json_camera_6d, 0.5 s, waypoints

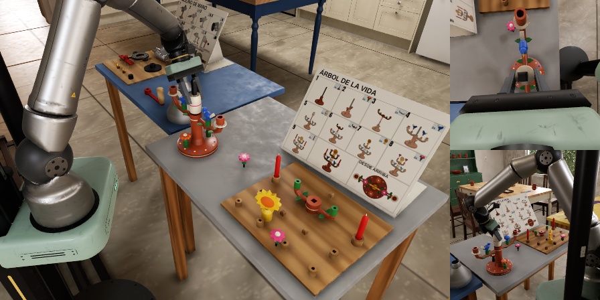R -98 -166 1093, 31 92 24, -77 39 -50, 37. Base. Camera 1514, -1 -80 -60
{"arm": {"position": [-0.098, -0.166, 1.093], "rotation": [0.555, 0.035, -0.831, -0.773, 0.390, -0.500], "gripper": 0.037}, "base": [0.000, 0.000, 0.000]}

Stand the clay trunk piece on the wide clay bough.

{"arm": {"position": [-0.098, -0.161, 1.097], "rotation": [0.556, 0.035, -0.831, -0.773, 0.390, -0.500], "gripper": 0.051}, "base": [0.000, 0.000, 0.000]}
